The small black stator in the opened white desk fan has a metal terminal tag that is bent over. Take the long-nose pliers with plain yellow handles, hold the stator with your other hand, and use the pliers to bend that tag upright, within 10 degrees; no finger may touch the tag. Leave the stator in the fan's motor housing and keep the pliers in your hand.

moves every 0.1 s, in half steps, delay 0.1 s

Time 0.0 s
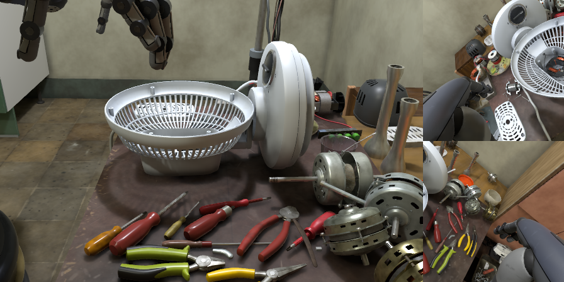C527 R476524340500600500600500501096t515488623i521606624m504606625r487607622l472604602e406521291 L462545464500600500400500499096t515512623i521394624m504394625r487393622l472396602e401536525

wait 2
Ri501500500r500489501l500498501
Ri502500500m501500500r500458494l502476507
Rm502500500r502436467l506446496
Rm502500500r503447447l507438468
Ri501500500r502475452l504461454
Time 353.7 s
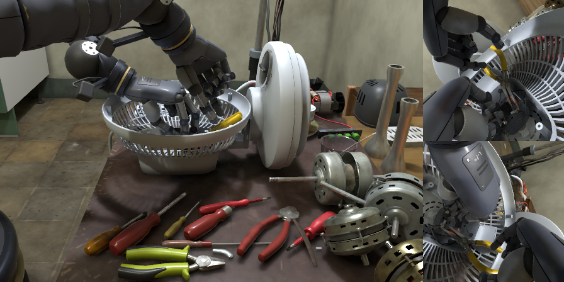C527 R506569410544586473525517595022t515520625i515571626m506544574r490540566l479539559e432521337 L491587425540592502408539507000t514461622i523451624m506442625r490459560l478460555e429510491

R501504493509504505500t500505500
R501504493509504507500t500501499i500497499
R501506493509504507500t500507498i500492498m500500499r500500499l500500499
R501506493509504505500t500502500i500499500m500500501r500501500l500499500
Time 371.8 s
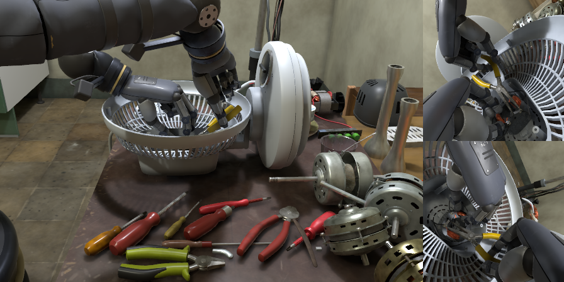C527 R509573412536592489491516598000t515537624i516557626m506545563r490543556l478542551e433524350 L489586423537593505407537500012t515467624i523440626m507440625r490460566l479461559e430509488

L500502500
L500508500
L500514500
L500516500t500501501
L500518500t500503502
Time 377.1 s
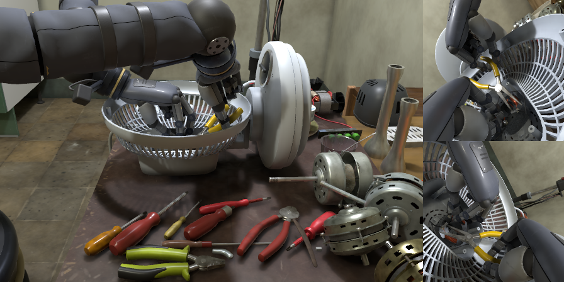C527 R510574412532595507485498599000t515536624i516557625m506545563r490543556l478542551e432527351 L490587423539592505408539500000t514461623i523452625m506443625r490459560l478460554e430511487

R504506500495504504500
hold
hold
hold
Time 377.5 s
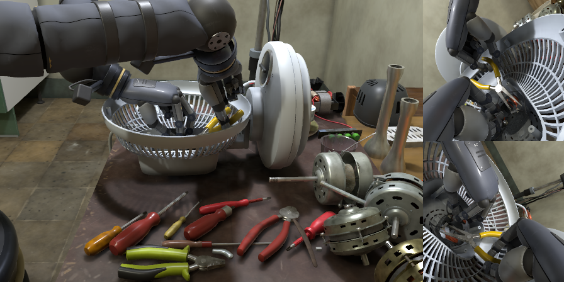C527 R510574412530595503487501599000t515536624i516557625m506545563r490543556l478542551e432526353 L490587423539592505408539500000t514461623i523452625m506443625r490459560l478460554e430511487

hold
hold
R504506500
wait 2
R504504500
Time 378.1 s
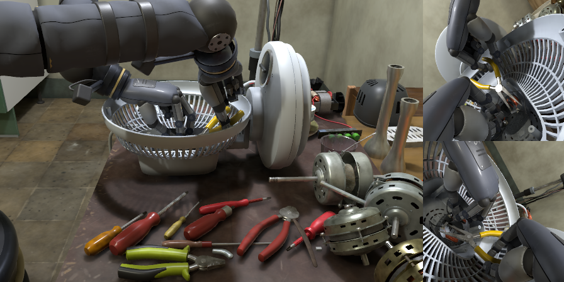C527 R511575412530595503487501599000t515536624i516557625m506545563r490543556l478542551e432526354 L490587423539592505408539500000t514461623i523452625m506443625r490459560l478460554e430511487

hold
hold
R502504499498496501500t503512496i502489496
R504504498498492501500
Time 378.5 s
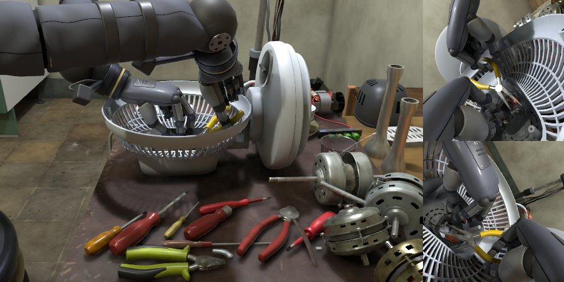C527 R511575412530595503486501599000t515536624i516557625m506545563r490543556l478542551e432526354 L490587423539592505408539500000t514461623i523452625m506443625r490459560l478460554e430511487

R503504501500492500500t502505499i501495499
Rt500499500i500499500
R502504499501498502500t499498500i499501500
Rt499497500i499502499
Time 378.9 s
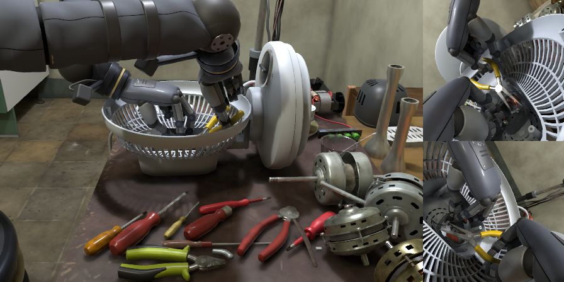C527 R511575412530595505482501598002t515535625i516558626m506545563r490543556l478542551e432525357 L490587423539592505408539500000t514461623i523452625m506443625r490459560l478460554e430511487

Rt500497500i500502499
Rt500498500
R503504501
Rt500499500i500501500
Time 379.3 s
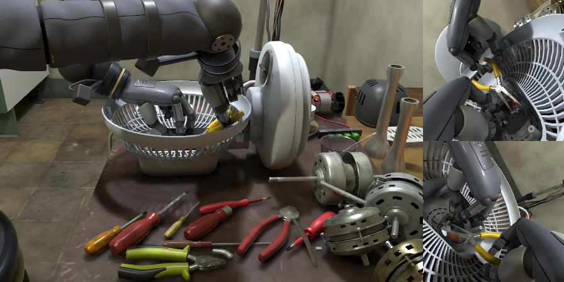C527 R511575412530595505482501598005t515532624i516560625m506545563r490543556l478542551e432525357 L490587423539592505408539500000t514461623i523452625m506443625r490459560l478460554e430511487

R503504501t500498500i499503500m500499505r500498504l500498504
Rt500499500i499502500m500499504r500499503l500499503
Rt500497500i499504500m500499508r500498507l501498506
Rm500500505r500500504l501500503
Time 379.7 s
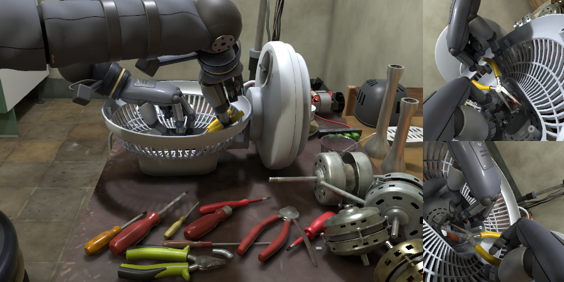C527 R511575412530595505482501598008t515531624i515563625m506544567r490542560l478540554e432525357 L490587423539592505408539500000t514461623i523452625m506443625r490459560l478460554e430511487

Rr500500504l500500503
Rm500500502r500500502l500500502
Rm500500502r500500502
Rm500500502r500500502
Rm500500502r500500502l501500501
R500502500m500500502r500499501
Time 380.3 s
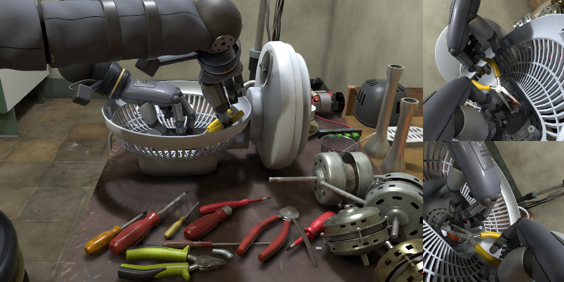C527 R511575412530595505482501598011t515529624i515565625m506543572r490541565l478540558e432525357 L490587423539592505408539500000t514461623i523452625m506443625r490459560l478460554e430511487

R498498501r500499501
R498496501l500499501
R496496502
R496496502l500500501
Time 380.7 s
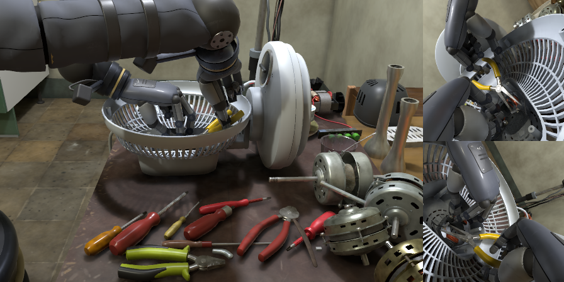C527 R509573412530595505482501598011t515529624i515565625m507543574r490540566l478539560e432525355 L490587423539592505408539500000t514461623i523452625m506443625r490459560l478460554e430511487

R496496500
R496494500t500499500i500501500
R496494500t500497500i500502500
R496494502t500499500i500501500
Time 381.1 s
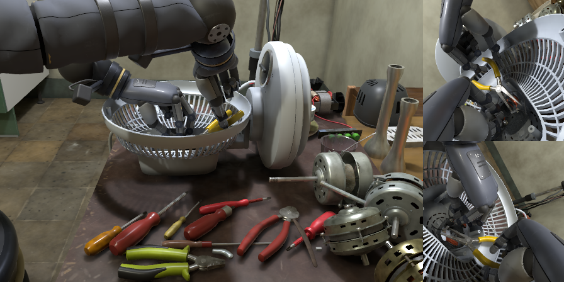C527 R508571412530595505482501598012t515528624i515566625m507543574r490540566l479539560e432526351 L490587423539592505408539500000t514461623i523452625m506443625r490459560l478460554e430511487

R497496503497500499500t501495500i500504500
R498498505497498497500t501499500i500501500
R499500507496498495500t500494500i500506500
R501502506495496493500t500499500i500501500
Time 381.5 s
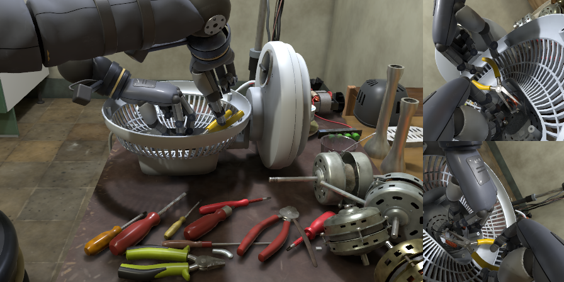C527 R507570413532595503481503598017t515525624i515569625m507543574r490540566l479539560e432525350 L490587423539592505408539500000t514461623i523452625m506443625r490459560l478460554e430511487

R501502508495496493500t500494500i500506500e499492494
R501502508495496493500t500499500i500501500
R499502509494496492500t500493500i500507500
R501500508494496492500t500499500i500501500
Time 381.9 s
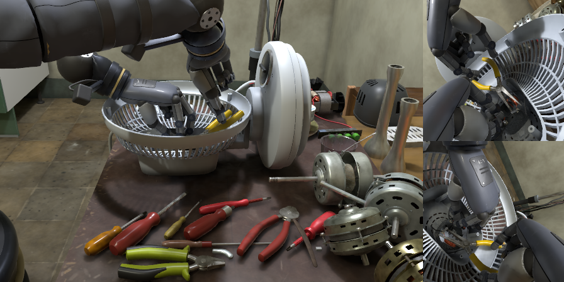C527 R507570415538593500478509597023t515520624i515573625m507543574r490540566l479539560e433524349 L490587423539592505408539500000t514461623i523452625m506443625r490459560l478460554e430511487

R501500508495498493500t500493500i500507500
R501502508495498493500t500499500i500501500
R499504509492496492500t500493500i500507500
R501502508492496492500t500499500i500501500
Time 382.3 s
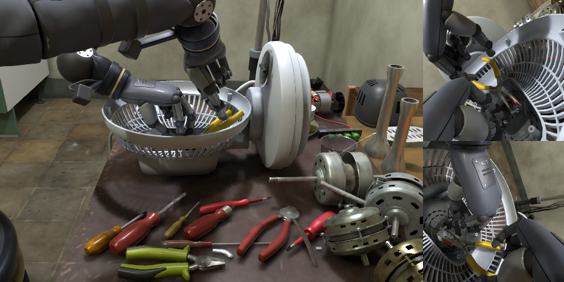C527 R507569416543590497477514596030t515516625i515578625m506543574r490540566l479539560e433524349 L490587423539592505408539500000t514461623i523452625m506443625r490459560l478460554e430511487

R500502511495496493500t500493500i500507500
R501502508495496493500t500499500i499500500
R501504508495496493500t500492500i500507500
R501504508494496492500t500499500i500500501
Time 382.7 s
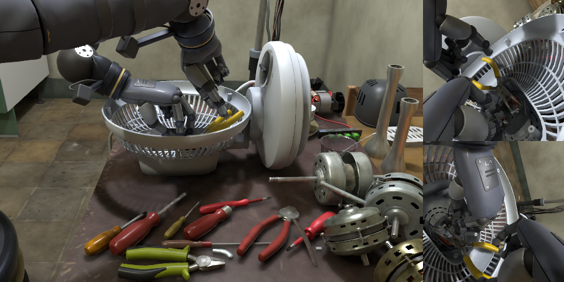C527 R507569418548588495475520595037t515511625i515583625m506543574r490540566l479539560e433523349 L490587423539592505408539500000t514461623i523452625m506443625r490459560l478460554e430511487

R503506507494498492500t500492500i500507500
R505506507495498493500t500498500i500501500
R505508507495496493500t500493500i500508500
R505510507495496493500t500498500i500502500
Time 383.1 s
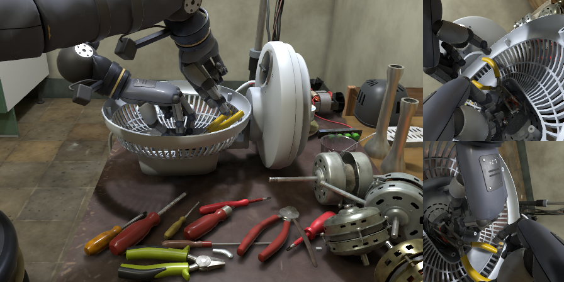C527 R507569419553584492474525593045t515505625i515588626m506543574r490540566l479539560e433523349 L490587423539592505408539500000t514461623i523452625m506443625r490459560l478460554e430511487

R506510508495496493500t500493500i500507500
R506510508495498493500
R505508507496498495500
R504506505497498497500
